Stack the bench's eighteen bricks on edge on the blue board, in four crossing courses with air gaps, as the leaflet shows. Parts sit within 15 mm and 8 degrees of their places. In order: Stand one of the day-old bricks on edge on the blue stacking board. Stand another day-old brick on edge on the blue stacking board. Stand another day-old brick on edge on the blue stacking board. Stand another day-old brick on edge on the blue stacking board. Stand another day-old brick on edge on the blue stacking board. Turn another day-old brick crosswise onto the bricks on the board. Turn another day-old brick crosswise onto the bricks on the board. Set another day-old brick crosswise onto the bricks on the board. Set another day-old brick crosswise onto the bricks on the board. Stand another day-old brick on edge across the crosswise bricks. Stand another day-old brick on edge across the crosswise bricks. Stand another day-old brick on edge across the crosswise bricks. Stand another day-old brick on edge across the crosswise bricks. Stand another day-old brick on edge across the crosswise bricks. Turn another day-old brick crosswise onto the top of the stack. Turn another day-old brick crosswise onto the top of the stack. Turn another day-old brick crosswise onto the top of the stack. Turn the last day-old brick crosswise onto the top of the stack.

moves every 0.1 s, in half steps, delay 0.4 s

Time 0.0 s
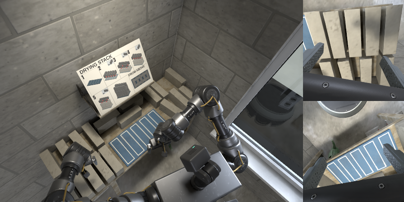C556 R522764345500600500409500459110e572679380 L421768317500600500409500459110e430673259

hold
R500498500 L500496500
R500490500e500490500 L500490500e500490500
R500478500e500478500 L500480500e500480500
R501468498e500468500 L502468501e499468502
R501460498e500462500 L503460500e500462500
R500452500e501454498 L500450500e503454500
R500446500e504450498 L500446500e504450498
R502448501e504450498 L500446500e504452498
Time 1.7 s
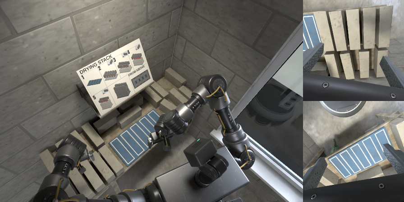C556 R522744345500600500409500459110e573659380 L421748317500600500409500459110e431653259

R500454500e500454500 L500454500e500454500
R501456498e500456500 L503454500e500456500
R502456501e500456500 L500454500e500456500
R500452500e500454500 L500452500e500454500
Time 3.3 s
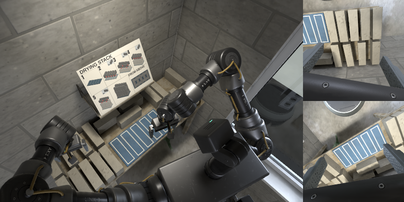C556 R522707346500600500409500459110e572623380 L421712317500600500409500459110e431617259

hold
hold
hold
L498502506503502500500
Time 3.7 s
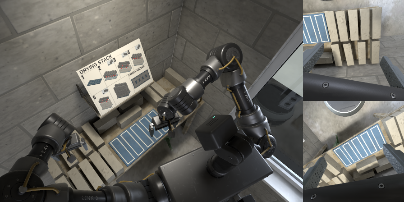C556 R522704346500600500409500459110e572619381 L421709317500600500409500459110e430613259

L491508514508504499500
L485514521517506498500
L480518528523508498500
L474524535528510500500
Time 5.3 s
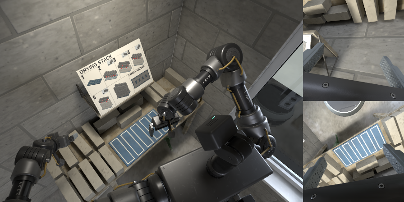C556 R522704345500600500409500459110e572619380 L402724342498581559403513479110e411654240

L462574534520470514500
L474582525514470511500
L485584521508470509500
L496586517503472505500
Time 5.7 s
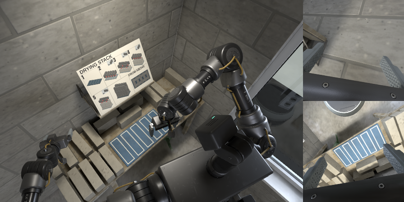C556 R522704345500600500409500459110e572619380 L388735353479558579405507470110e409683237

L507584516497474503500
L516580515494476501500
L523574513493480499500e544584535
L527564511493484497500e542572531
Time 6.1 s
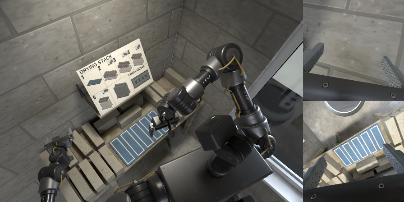C556 R522704345500600500409500459110e572619380 L382751359459547578412503452110e414711240

L526554509493488497500e536556529
L524542509493490497500e527542524
L518530507494492498500e520530519
L512518504497496497500
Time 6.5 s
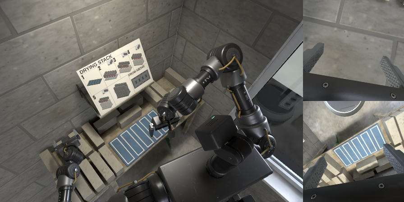C556 R522704345500600500409500459110e572619380 L384765361448548570420502440110e422730247

L506508502
hold
hold
hold
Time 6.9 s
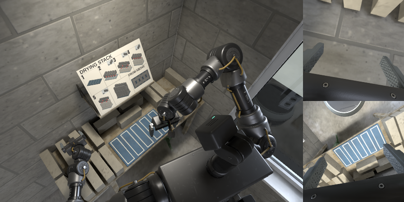C556 R522704345500600500409500459110e572619380 L388776363444553563425500434110e427740252

hold
R498500499499502502500
R493502497495506503500
R487504494489512507500
R479506491486520511500
R474506487481528513500
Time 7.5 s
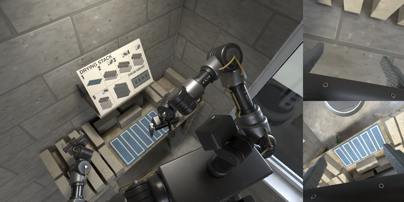C556 R522704345500600500409500459110e572619380 L390778364443554562426500433110e428740253

R469506485475534515500
R461504484469540516500
R456502485463548517500
R450498485456556516500
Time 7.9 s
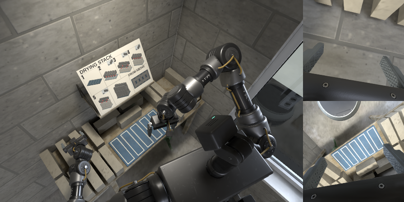C556 R520705344497600495407495465110e573622384 L389778364443554562426500433110e428740253

R446494490449562515500
R444490496443568513500
R444486506434574508500
R442482517427580505500
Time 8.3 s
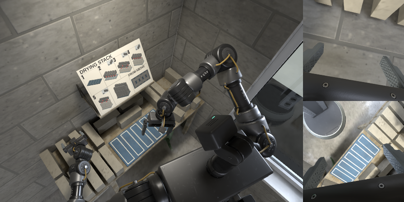C556 R512706341481596478402480496110e575632393 L390778364443554562426500433110e428740253

R444482534419582501500
R447484552412586498500e558628539
R453490570405588493500e563626530
R461498589399588491500e569628520
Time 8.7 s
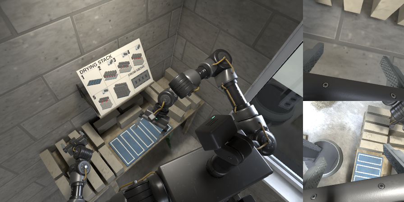C556 R500704340458580457415481549110e581651405 L390778364443554562426500433110e428740253

R471510605394586488500
R486524622388588489500
R501540635385586489500
R519558639387584491500
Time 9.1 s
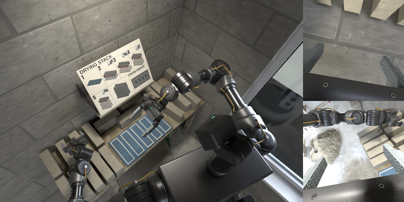C556 R489701349431553451458526587110e591675413 L389778364443554562426500433110e428740253

R535576644385582492500e589612467
R553590641387582496500e590600459
R570604636390580499500e590592452
R585616623395578502500e588584445
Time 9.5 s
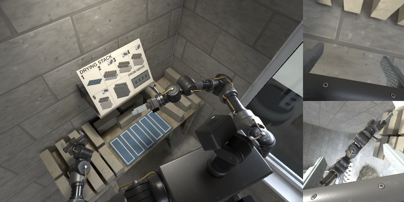C556 R486705373409528469508585552110e607702413 L389778364443554562426500433110e428740253

R597618609404576504500
R607620594413574506500
R612620581420572507500
R614614566428568509500e570538446
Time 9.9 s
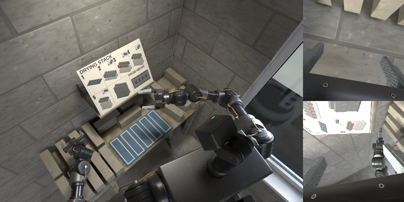C556 R493719398402521501520595478110e624723405 L390778364443554562426500433110e428741253

R614606553437564511500e566528450
R611596541446560510500e561520454
R603584529454554509500e550518458
R592570520462546508500e543512463
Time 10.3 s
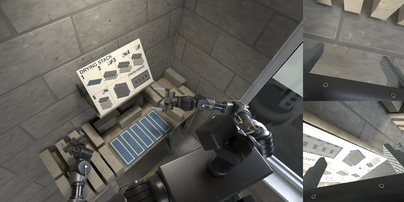C556 R516746421413532537485554417110e641735394 L390777364443554562426500433110e428740253

R578560512471538507500e536510468
R565546509478532505500e527504476
R547534505485524503500
R530520504490516502500
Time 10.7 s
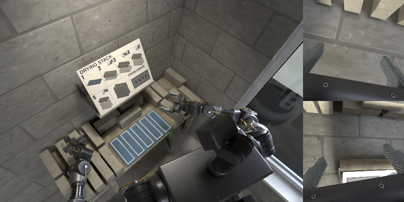C556 R536764430428544554450521416110e653740384 L390777364443554562426500433110e428740253

R514510501
R503502500498502499500
hold
hold
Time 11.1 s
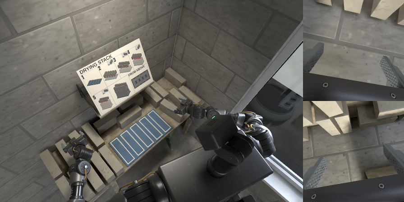C556 R552776432441553561428502430110e659741379 L390777364443554562426500433110e428740253

R500500500
B501500502
B504500511
B509500528
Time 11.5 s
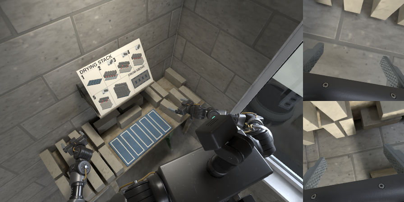C556 R554777432443554562426500433110e660741378 L390778364443554562426500433110e428740253

R496500502 L497502497 B515501546
R493502502 B520501560
R492502500 L494504497 B523501567
B523501568
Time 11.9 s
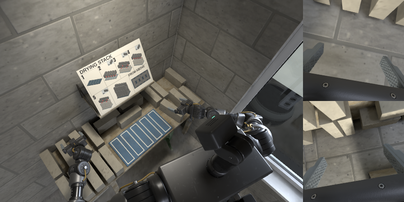C556 R551777433442554561427500431110e659741380 L388777361442554561427500431110e428740252

B521501563
B518501552
B512500534
R504498499 L503498501 B505500515
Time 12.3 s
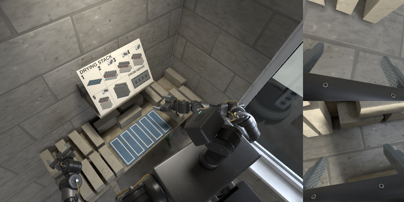C556 R520778436433554551440500420110e638741399 L372778337433554551440500420110e430740237

R507498500 L503496505
hold
hold
R498500501
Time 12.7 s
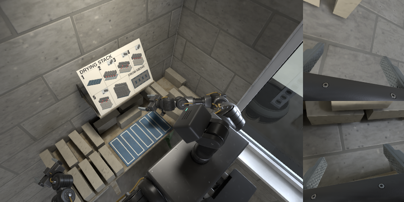C556 R497778434427554541451500413110e616741415 L363778317427554542451500413110e435740224

hold
hold
hold
hold
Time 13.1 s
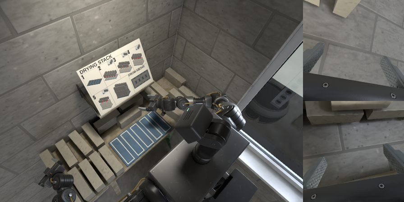C556 R498777434427554541451500413110e616741416 L364777318427554542451500413110e435740224

R504508514499502498460 L508504512500502500460
R508518531498504497460 L515512526499502498460
R513532553496508493463 L528522546498504497460
R518542569495510492500 L536526563497506495471
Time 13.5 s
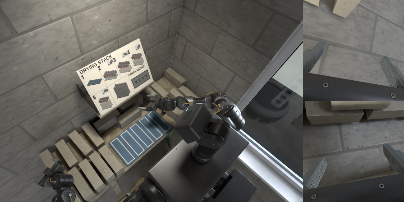C556 R498777434427554541451500413110e616741416 L363777318427554542451500413110e435740224

R523552587492514488500 L547532577496508493500
R527558597490518485500 L551534586495510492500
R529560600487522484500 L553538590493512490500
R529562600487522484500 L553540590493512490500e506524575
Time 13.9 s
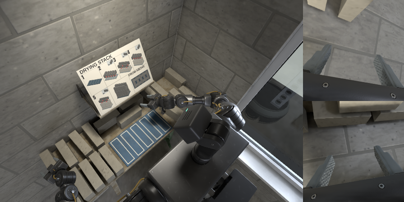C556 R499781439429556543449500414077e616740417 L366780322428555542449500414083e435743228

R530562602487522484500 L556540590492512488500
R528560599486520485500 L556538590492512488500
R526554588487516487500e446490516 L556538590491514489500
R522546574491512489500e449490514 L557540589491514489500
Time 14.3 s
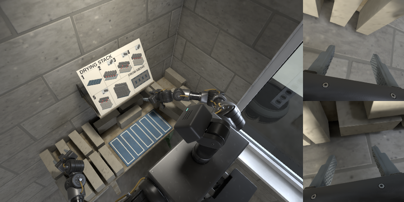C556 R505794461442567547437500422069e611739419 L377788341435561545443500418069e437750241

R517534556496510493500e459492510 L556540587491512489500
R513524539497506495500 L555538586493512490500
R507510522499504498500 L555536588492512491500
L554536587493512493500
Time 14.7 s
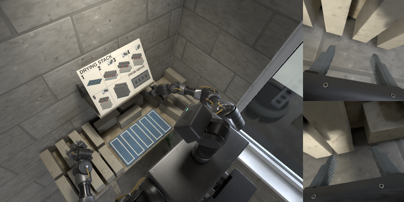C556 R510804478453575547429499430069e601738422 L386795357443568546437500422069e440754257

L550532577494510494500
L542528566497506495500
L530520550497504495500
L523514535
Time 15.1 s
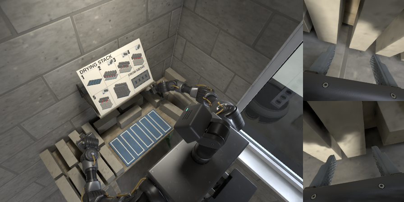C556 R512810487458578547426500433069e595737423 L397803375451574547431500428069e443756274

L511508517
L506502506500502500500
hold
hold
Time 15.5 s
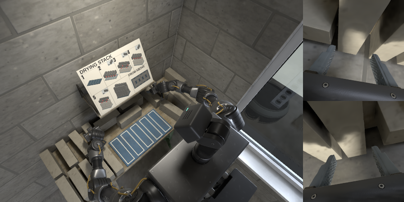C556 R512810487458577547425500433069e595737423 L406809390457577546427500432069e448755289

hold
R498522501 L496508500
R497544502499498498500 L494516502500498500500
R496554500 L496532500
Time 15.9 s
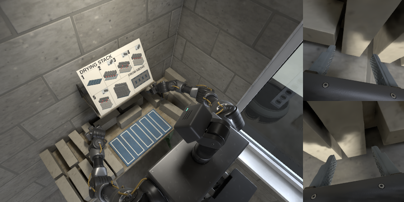C556 R512810487458577547425500433069e595737423 L407809391457578547426500432069e448754291

R498546501 L498542501
R502536499 L499546498
R502524499 L502540499
R499512498 L502530499
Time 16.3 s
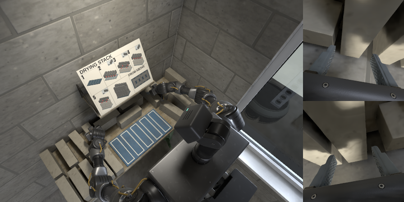C556 R512815487458578546426500433069e592738422 L407812391457578546427500432069e449754292

L502520499
hold
hold
L500500500
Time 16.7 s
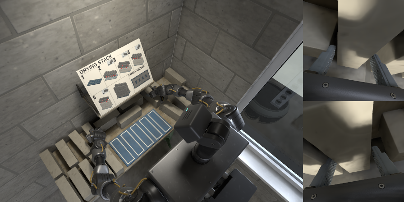C556 R512822487458578546426500433069e587740420 L407820391457578546427500432069e450754294

hold
hold
R500500500500500500460 L500500500500500500460
R500500500500500500460 L500498500500500500460
R500498500500500500460 L500498500500500500460
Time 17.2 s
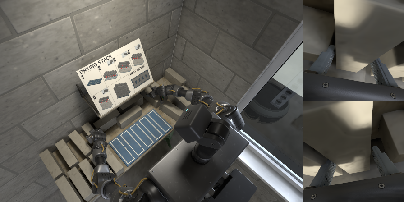C556 R512822487458578546426500433069e587741420 L406822391457578546427500432069e451754295

R500498500 L500498500500500500490
R499498498500500500490 L500498500500500500490
R499498498500500500490 L500498500500500500490
R499490498500500500490 L500490500e491496497
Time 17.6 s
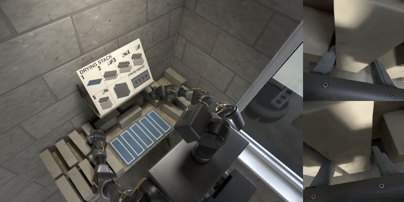C556 R512822487458578546426500433068e587741420 L406822391457578546427500432060e451754296

R499474498 L500474500
R499448498 L500448500
R499414498 L502414499
R500378500503500505500 L504380500
R506348494e554458532 L510354493
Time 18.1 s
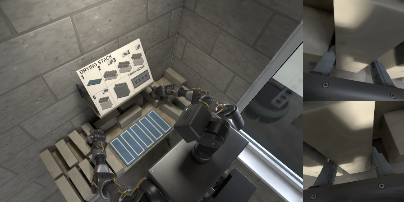C556 R512822487459578546426500433060e587741420 L406822391457578546427500432060e451754295

R510350489e550458530 L511354491
R510366486e544462524 L515370490
R518402469e546476513 L532404484
R530430447e558486501 L557432470
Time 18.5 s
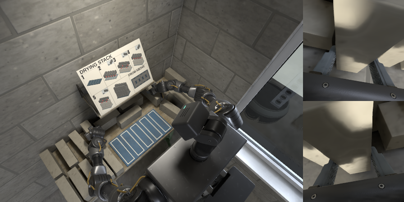C556 R512810487460580545426500433060e593738423 L407810391458580544427499432060e448754292

R538454423e567498490 L581456460
R543474401e568506480 L597474452
R539488387e563510476 L609486451504498502500
R531494385e555512474 L611492455504494502500
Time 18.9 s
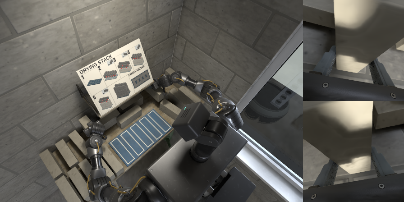C556 R514791484460580545426500433060e602731427 L410792389458579544427499432060e448755289

R522500390e544516472 L613496465504492502500
R518508395e536518472 L611502473506494501500
R518524405e533522467 L611512483
R518546417e528528463 L607526493503504501500
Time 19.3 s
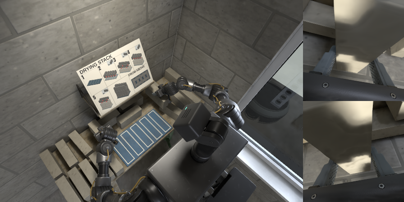C556 R523790463459579546426501433060e615732423 L431790380457579543428499430060e451760280

R517562430e521530463 L604538507503510501500
R516562440e512528466 L600544522503512501500
R512548449e506522472 L591544530503510501500
R512530459e503518479 L577534531
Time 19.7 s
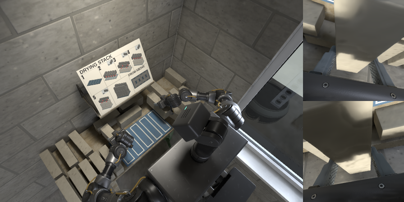C556 R525795447459578546426500433060e622737417 L449794376455579542431500427060e444755280

R509518470e501512487 L562524526
R509512480e499508491 L547512522503502501500
R506510487e496506493 L532506513
R503508491e496506493 L517506504
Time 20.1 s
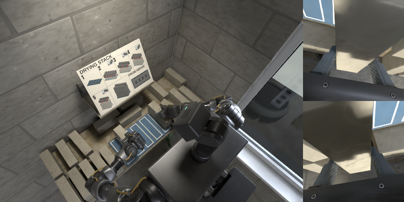C556 R528811435459578546426500433060e626743410 L469808380458579545427500432060e446752292

R503504491e495506496 L509508496
R505496492e496502498 L505508492
R503494493e497502499 L506502494
Re497502499 L505496497
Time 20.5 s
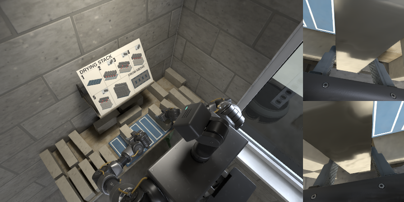C556 R529816432458578546426500433060e625745407 L477814385458578546426500433060e453753300

L507494496
hold
R503494493501500502500
hold
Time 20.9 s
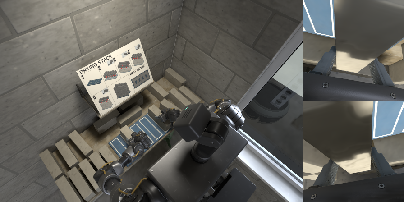C556 R529817432458578546426500433060e625746407 L477818385458579546426500433060e454753301

hold
R502506496501500502510 L502504496503500501510
R502506496501500502508 L502504496503500501509
hold
R502504499
R500500500 L497500499
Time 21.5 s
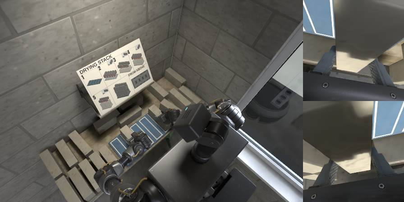C556 R529817432458578546426500433060e625746407 L477818385458579546426500433060e454754301

R501482502499500498500 L498482501499500498500
R501460502499502498500 L498462501
R500440504e510476522 L497442499497500499500
R504434507 L491432494
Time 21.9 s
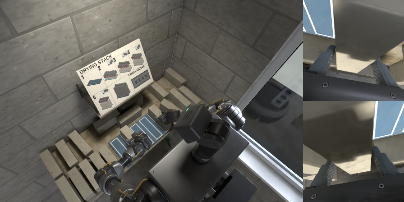C556 R529818432458578547426500433068e625747406 L478818385458578547426500433069e454753301

R518434517501500502500 L477434479500504500500
R533442529 L460444464504510502500
R554462544505500504500 L441464445505520504500
R567484557508500505500 L429486434505528504500
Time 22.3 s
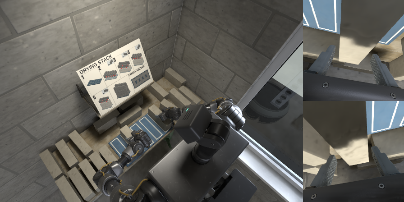C556 R529812432458578547425500434068e626744408 L478812385459579546426500433069e453754300

R578504566509500506500 L421502425505530504500
R583508573510500508500 L419508422508530505500
R584512572511498510500 L416508421508518505500
R585512573511500510500e544452498 L412510419508506505500e433434422
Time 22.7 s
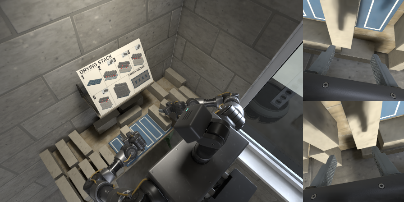C556 R537800439457576548425500434068e633736412 L469800377462577551420500440069e444752290

R584512572511500510500 L415510419508492505500e461456428
R585510573512500511500 L411508417509482506500e476470430
R585512573512500511500 L409510414509476506500e491486430
R584510572511500510500 L408508416509474506500e494488432
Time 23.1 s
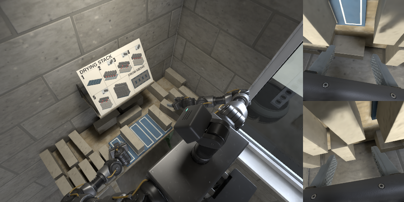C556 R554802453453570553426500433068e645726412 L452801361469574560411500454069e426741271

R584512572510500508500 L409508418509480506500e496482431
R583512570510500508500 L410508420510486508500e495474429
R575512561507500507500 L411508417510490508500e493468431
R562508553506500506500 L413510416509492506500e494466435
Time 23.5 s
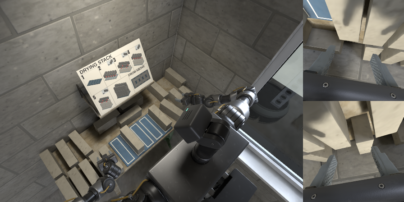C556 R571805468448563558426499433068e651719411 L435803344459569560417500444069e420734256

R548506541505502504500 L411508417507492507500e496466438
R536504529504502502500 L411508417507490507500e499468443
R520504516 L413508416506492506500e501468450
L414510418506494506500e500468455
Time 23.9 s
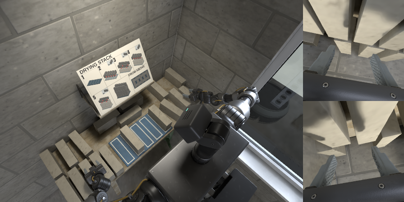C556 R585807480444557561426499433068e653719410 L419805330451564560423500437069e418729242

L423508428505498504500e501472464
L434508438505498504500e502480473
L451504453
L466504465
